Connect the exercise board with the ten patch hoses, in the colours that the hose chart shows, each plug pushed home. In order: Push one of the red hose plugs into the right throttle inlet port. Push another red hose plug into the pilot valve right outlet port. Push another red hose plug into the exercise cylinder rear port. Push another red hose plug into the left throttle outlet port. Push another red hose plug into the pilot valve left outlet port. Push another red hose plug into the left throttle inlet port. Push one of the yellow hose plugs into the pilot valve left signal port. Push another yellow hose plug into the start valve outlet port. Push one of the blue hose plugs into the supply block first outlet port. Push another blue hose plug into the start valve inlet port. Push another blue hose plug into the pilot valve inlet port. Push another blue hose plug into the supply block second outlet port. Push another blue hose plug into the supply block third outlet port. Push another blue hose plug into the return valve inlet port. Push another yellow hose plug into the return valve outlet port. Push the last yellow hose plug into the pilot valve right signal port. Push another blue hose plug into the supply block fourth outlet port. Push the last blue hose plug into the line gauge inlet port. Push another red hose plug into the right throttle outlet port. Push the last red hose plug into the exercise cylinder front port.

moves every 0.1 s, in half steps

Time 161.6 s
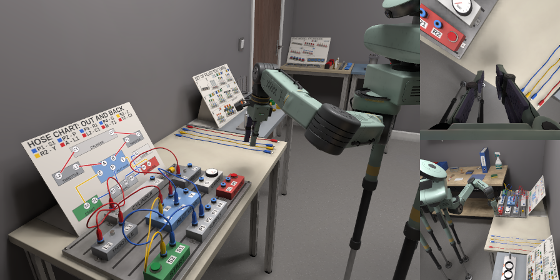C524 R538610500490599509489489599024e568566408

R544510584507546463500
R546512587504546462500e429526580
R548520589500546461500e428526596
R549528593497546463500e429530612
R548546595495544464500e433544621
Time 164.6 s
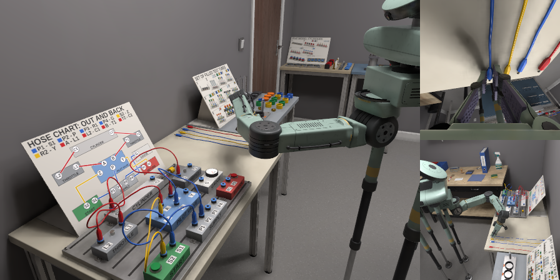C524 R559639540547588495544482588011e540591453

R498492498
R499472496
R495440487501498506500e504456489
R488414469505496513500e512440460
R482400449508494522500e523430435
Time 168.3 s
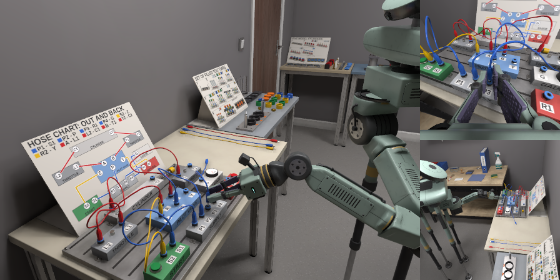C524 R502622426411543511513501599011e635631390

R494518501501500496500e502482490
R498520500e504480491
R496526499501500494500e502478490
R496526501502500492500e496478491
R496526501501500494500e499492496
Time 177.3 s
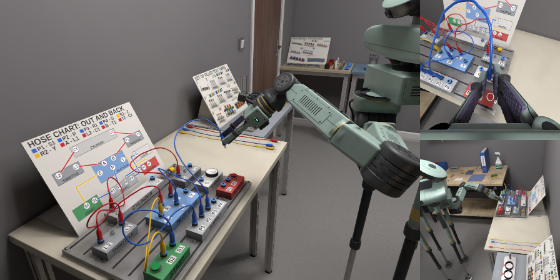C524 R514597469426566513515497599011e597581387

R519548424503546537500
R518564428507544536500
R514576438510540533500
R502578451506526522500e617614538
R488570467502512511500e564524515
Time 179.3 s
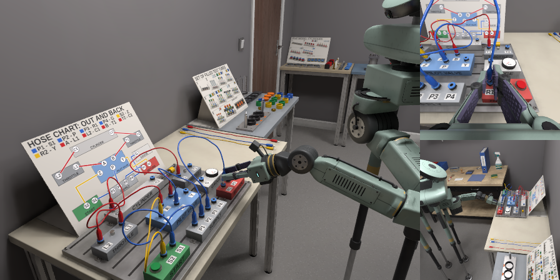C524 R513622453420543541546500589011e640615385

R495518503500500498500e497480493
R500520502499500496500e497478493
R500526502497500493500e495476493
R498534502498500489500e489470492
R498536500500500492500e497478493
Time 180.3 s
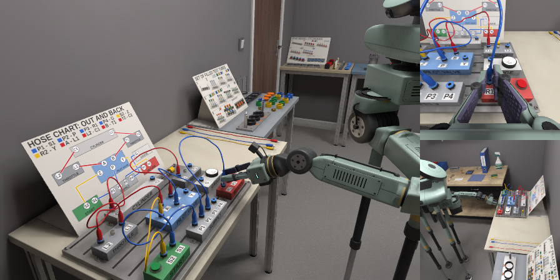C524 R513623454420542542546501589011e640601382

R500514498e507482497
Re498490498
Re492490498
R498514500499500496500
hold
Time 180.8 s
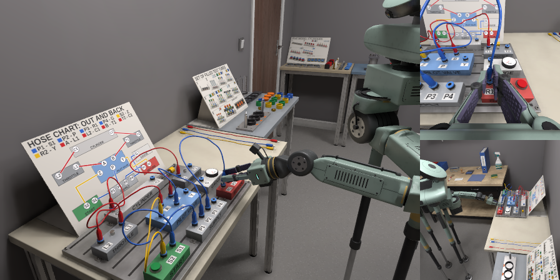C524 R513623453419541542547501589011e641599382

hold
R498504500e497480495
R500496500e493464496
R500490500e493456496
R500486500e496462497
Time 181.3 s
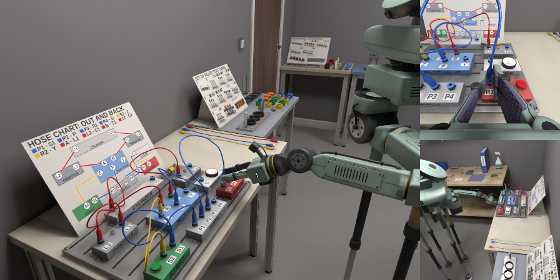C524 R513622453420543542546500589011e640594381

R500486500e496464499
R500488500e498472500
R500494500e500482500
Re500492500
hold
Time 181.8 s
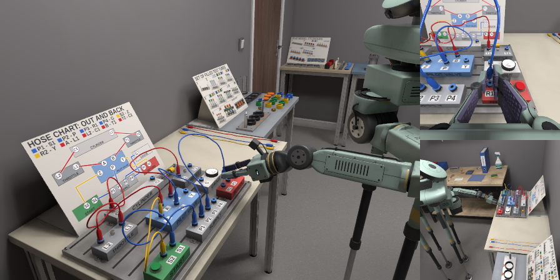C524 R513620453420543542546500589011e640587381

hold
hold
R502506500499500496500e494478501
R502510498495500493500e492460500
R500512500e487466502
R495512503498500498500e490484498
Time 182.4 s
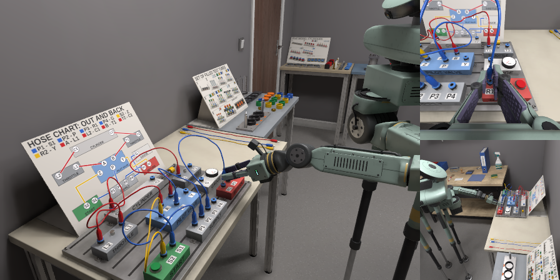C524 R513621453421546541546501589011e638582381

R493510503e490500498
R496510501e494508499
R500508500e496508501
R502510498
hold
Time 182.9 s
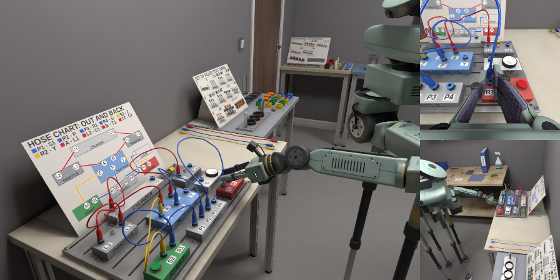C524 R513623454421546541546501589011e637583381

R502510498
hold
hold
hold
hold
R500502500
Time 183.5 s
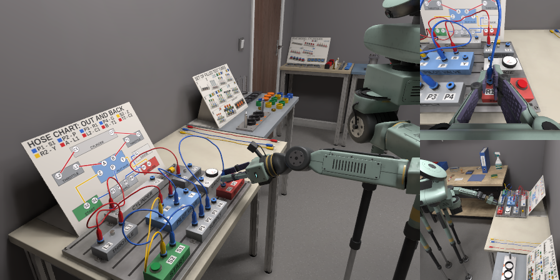C524 R513623454421545541546501589011e638584381

R500496500
R500490500
R500488500
R502488500
R500488500
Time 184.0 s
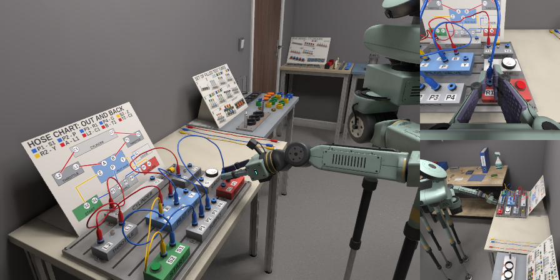C524 R513620454422547541546500589011e637579381

hold
hold
hold
R504508501497500495500
R506514501496498491500
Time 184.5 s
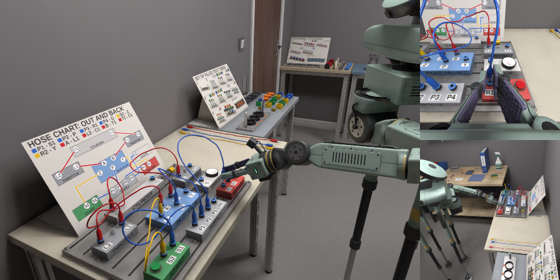C524 R513621454422549540546501589011e637577382

R502514502496500491500
R497512504499500496500
R495510503
R496508501
R498510500
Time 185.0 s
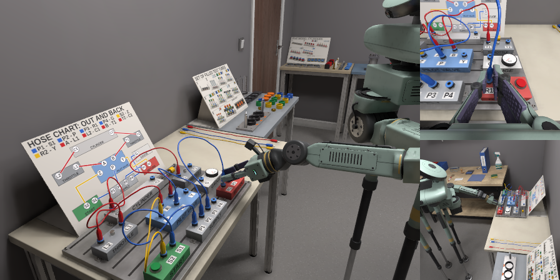C524 R513623454424551539546500589011e635577381

R500512500
hold
R500508500
hold
hold
R498510498499500496500
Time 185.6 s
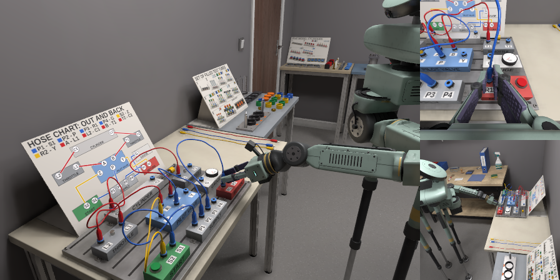C524 R513624454423551539546500589011e635578381

R498514498
R496520497497500493500
R496526497497498493500
R498528498499498496500
hold
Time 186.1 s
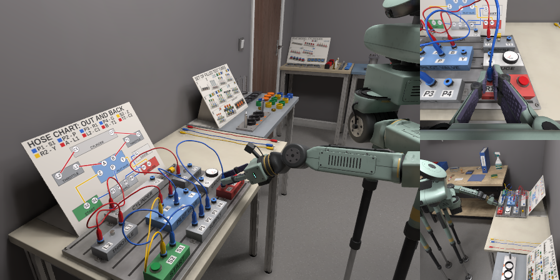C524 R513625454423551539546501589011e634579381

R498518500498500491500
R496516501495500487500
R498510500497500493500
R500504500502500502500
R500502498501500504500
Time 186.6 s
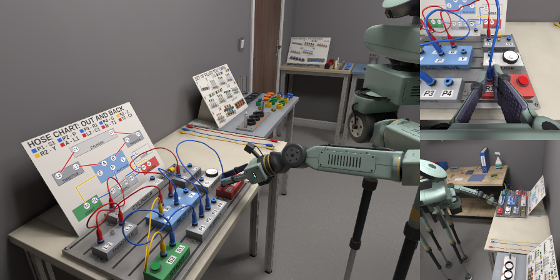C524 R513625454424552539546500589011e634578381

R500500500
R500500500500500500500
hold
R500500500500500500513
hold
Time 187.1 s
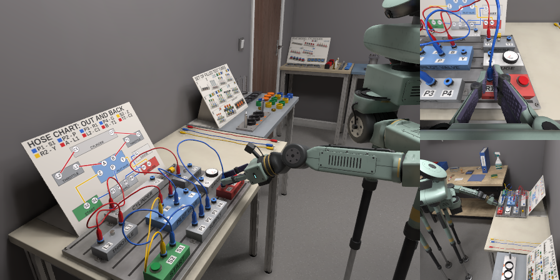C524 R513625454424552539546500589013e635578381

hold
hold
R502498498
R514486493
R525468487
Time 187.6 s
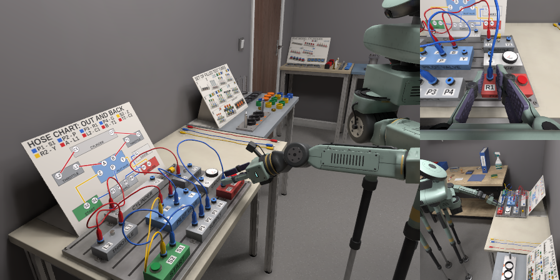C524 R514624453424551539546500589024e636576382

R530434484498500498500e544394527
R531406490497500493500e544398533
R534402523495502485500e525448519
R543418560491504474500e484498499
R551450594487506463500e431506488
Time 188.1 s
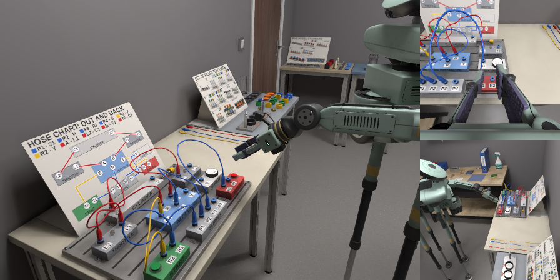C524 R524602458432564537547499588024e643560386

R557478613484504458500e381498493
R557498622481504453500e348478506
R555506621479504451500e317474529
R553512625480506449500e309458558
R553516625480506447500e325434590
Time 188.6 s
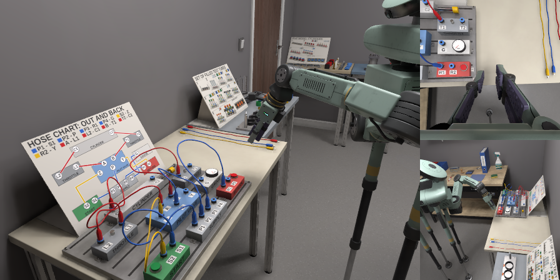C524 R539603490467591526549493587024e604554391

R551518620478506447500e347424612
R549518614480504449500e356454620
R547522613481504451500e343512622
R546528615483504452500e336568626
R546536615483504454500e348602637
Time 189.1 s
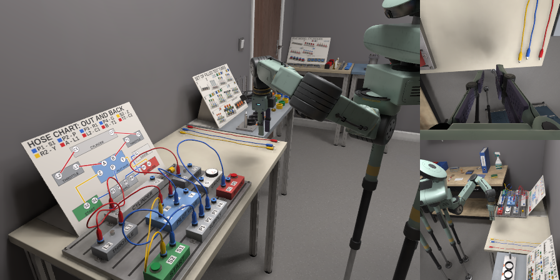C524 R551609519512599509547487587024e564550422

R548542616483506454500e379590647
R547556611484506458500e414568644
R543568602485504462500e442556629
R533574578489502471500e462556598
R523574558494502480500e476552571
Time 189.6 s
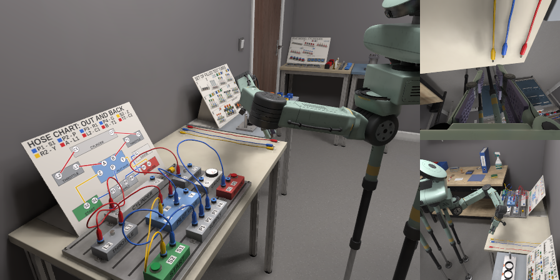C524 R562625545544590494546484587024e542569456

R512562531498500491500e487542532
R505548513e494528511
R502528502e498514500
R500512500502500500500e500502498
Re501498496
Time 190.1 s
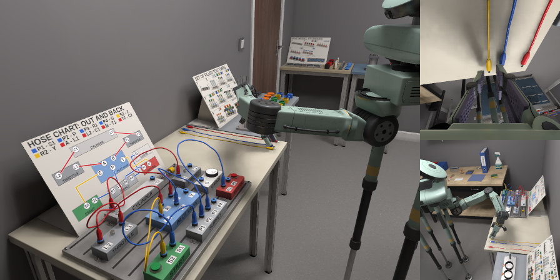C524 R563633547546588493545483588024e540575461

hold
hold
R498506500
R496514497500498500500
R496522497
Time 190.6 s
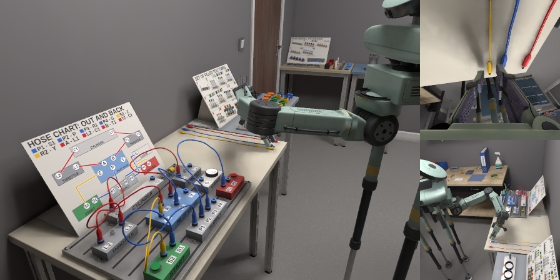C524 R562635547546588494544483588024e540576461

R498526500
R500524500
R500518500
hold
hold
R500504500500500500476
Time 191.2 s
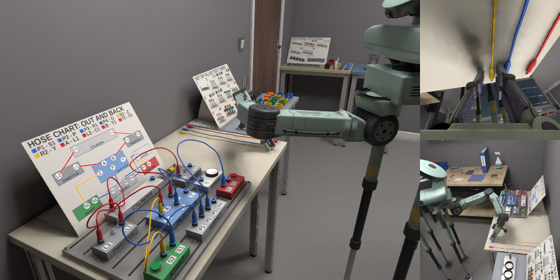C524 R562639547546588494544483588024e540579461

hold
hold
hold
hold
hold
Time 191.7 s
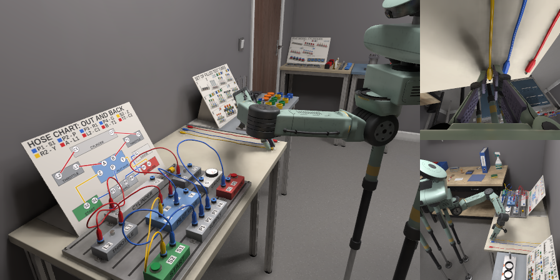C524 R562639547546588494545482588011e540579461

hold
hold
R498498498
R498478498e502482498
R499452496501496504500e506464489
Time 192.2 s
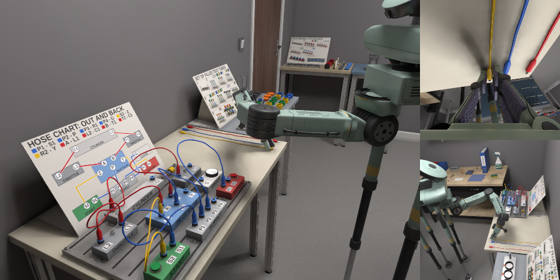C524 R562638547547588494544482588011e540578460

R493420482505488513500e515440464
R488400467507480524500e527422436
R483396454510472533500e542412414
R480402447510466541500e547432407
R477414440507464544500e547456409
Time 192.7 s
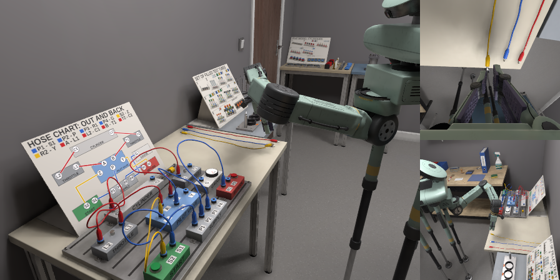C524 R559617540528596506533485593012e548560443

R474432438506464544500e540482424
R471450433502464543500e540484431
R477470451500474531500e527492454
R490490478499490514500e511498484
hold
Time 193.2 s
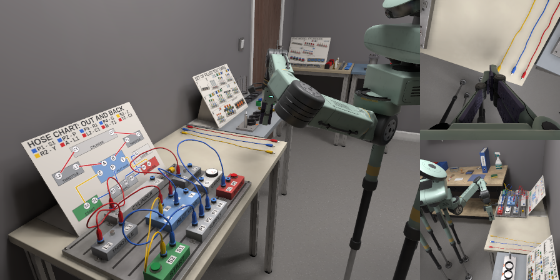C524 R554603525491599513510488599000e556556428

hold
hold
R508508512499506494524
R518516524501512486500
R525526538499522475500
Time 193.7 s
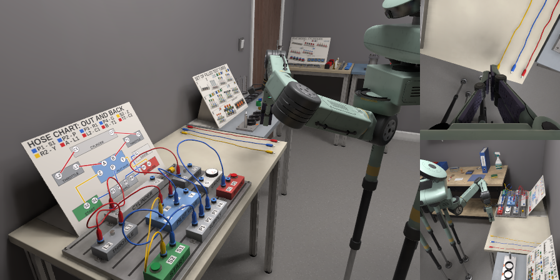C524 R555604528496599513514488598004e554558431

R526534542496530467500
R522546541493536462500e455556560
R518556534492540458500e458564565
R513564527490538459500e464566566
R506568520489536463500e471566566
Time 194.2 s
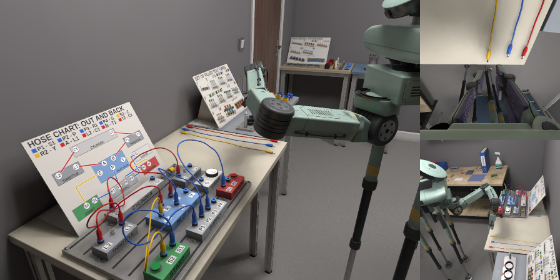C524 R560617537532595502539485591024e544573446

R502572513489528471500e479560553
R499570506494518480500e487552534
R500558500496510491500
R500540500
R500520500
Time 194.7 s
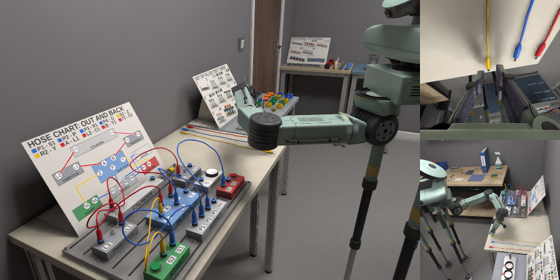C524 R561632539546588490551483585024e540585455

R500506500
hold
hold
R500512502500498500500
R500522502500496500500
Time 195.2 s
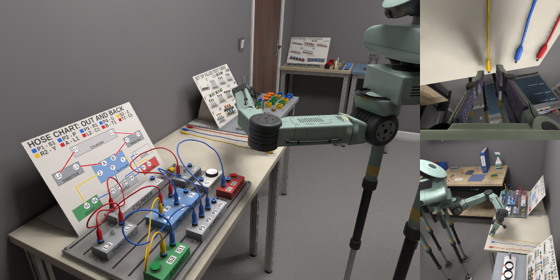C524 R561633539545589491551483585024e540586454

R500526500500496500500
R498520500
R498516500
R500514500
hold
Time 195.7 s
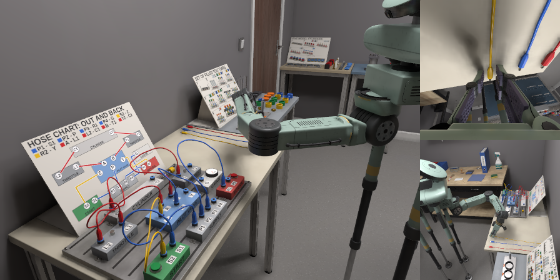C524 R560639539546589492549483586024e540589454

hold
R500502500500500500476
hold
hold
hold
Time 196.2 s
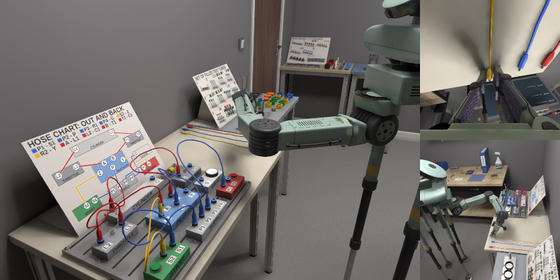C524 R561639539546589492549482585012e540589454

hold
hold
hold
hold
R498500500e498492500
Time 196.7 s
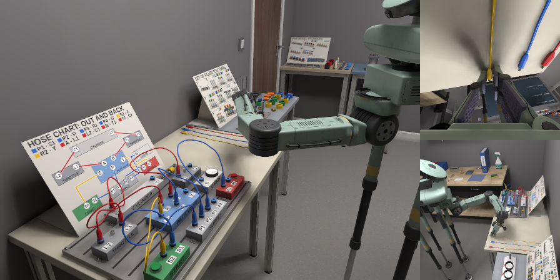C524 R561639539546589492549482585011e540589454

R498482498
R499456496500498502500
R496422487504490511500e508452469
R490398478510480522500e518426449
R489388465512472533500e531414425
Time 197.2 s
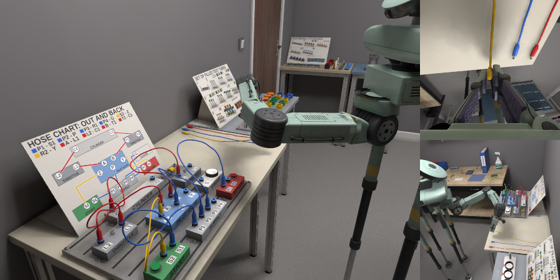C524 R559625536539592498544484588011e542579448

R486390458513466539500e543414419
R484400456510462543500e551416420
R481412453508462542500e557418428
R476426446506464544500
R471438439503464545500
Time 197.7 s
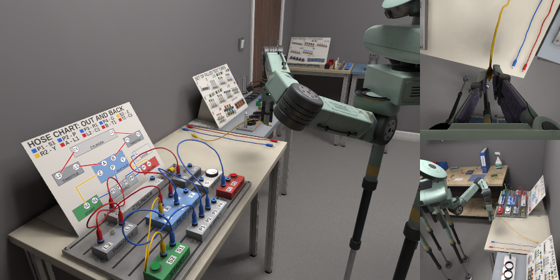C524 R554599523494599513516488598011e556558428

R468456436499462545500e551464447
R464468434495462544500e539482457
R461480429493462546500
R459490429491462545500
R457500428487462544500
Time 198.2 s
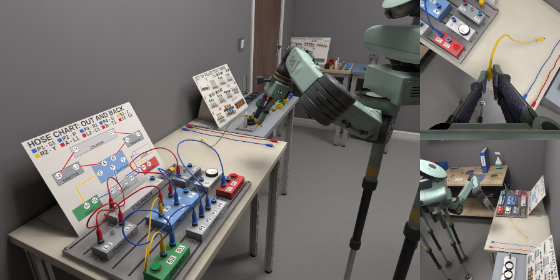C524 R544592505453588500486493599011e569550416

R456508426485462544500
R453514421483462544500e517484495
R453522421481462543500e503488507
R449538420478462540500
R447552420474462540500e477488532
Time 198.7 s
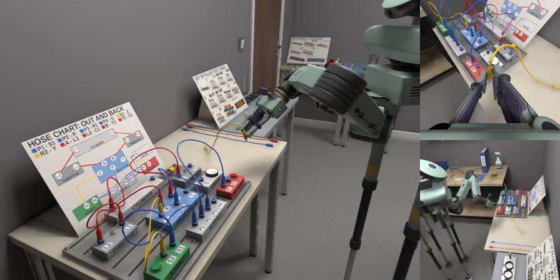C524 R533598486431566470458497591011e574544415

R451572427475464536500e446520544
R456588436476470530500e433534552
R460584445482480519500e453530533
R460568453e483524505
R467546463498496500500
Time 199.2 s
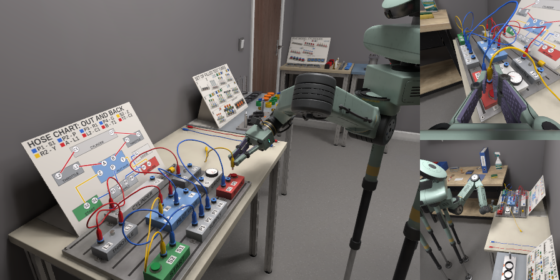C524 R520617469428542445439500579011e563550423

R473526474
R484512487
hold
hold
hold
hold
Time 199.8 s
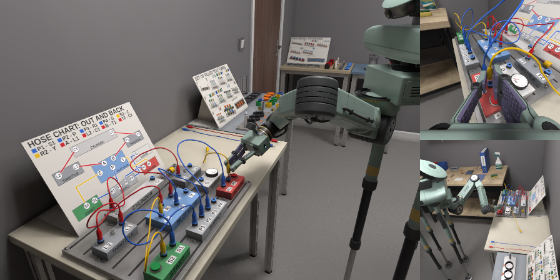C524 R517620467429543444439500579011e564551421

R499506504
R501514506
R497516504
R496516499502500498500
R497518495
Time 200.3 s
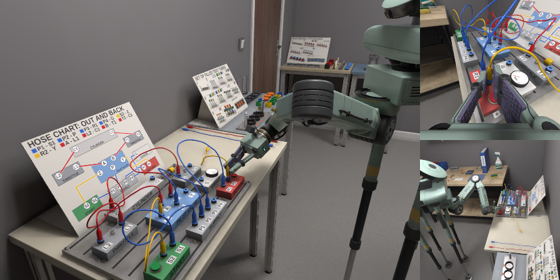C524 R517623467429543445438500579011e562553422

R501520496503502496500
R501524496
R501526494501500494500
R501524496
R501522496499498496500
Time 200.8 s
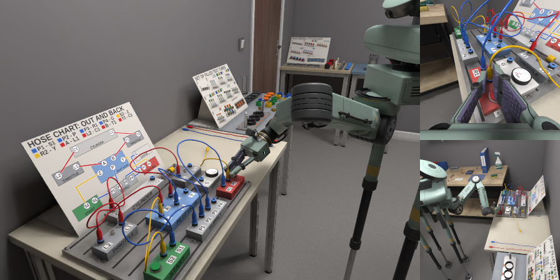C524 R517625467428543445439500579011e561555421

R499516496504500493500
R499514496507500487500
R498506498504500493500
R500500500497500504500
hold
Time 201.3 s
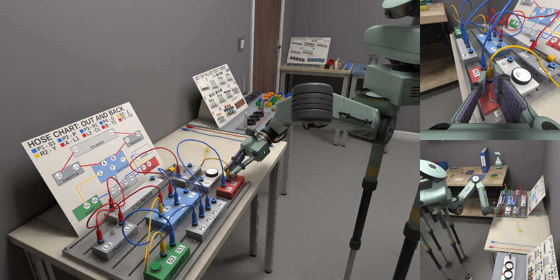C524 R517625467429544445439500579011e562555421

R500498500
hold
hold
R500498500500500502513
hold
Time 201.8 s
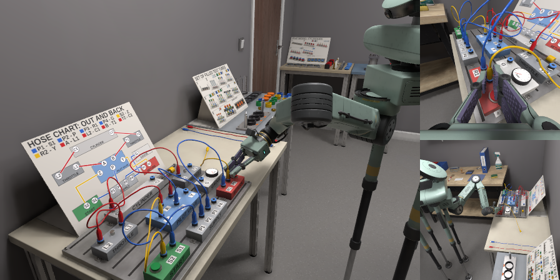C524 R517625467428544445439500579014e562555421

hold
hold
hold
hold
R507494505
R520482514
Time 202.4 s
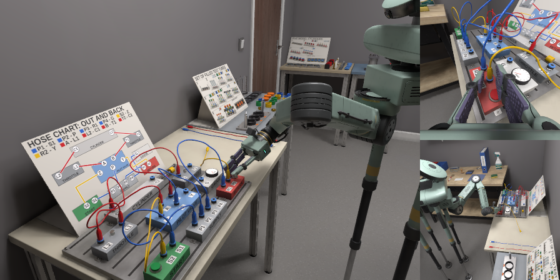C524 R517625467428543445439500579024e562555421

R537468530500498498500
R556454546e486472540
R558450567508494489500e485462554
R544452588523486478500e482476551
R515462601533478470500e473502546
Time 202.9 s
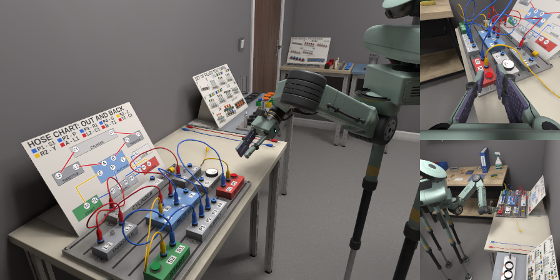C524 R529614481434552446436499577024e559549431

R485478605540476465500e467522540
R466490599542476465500e469530533
R457496591545478468500e482512529
R453498584546478473500e485512522
R452498578548478475500e481528515
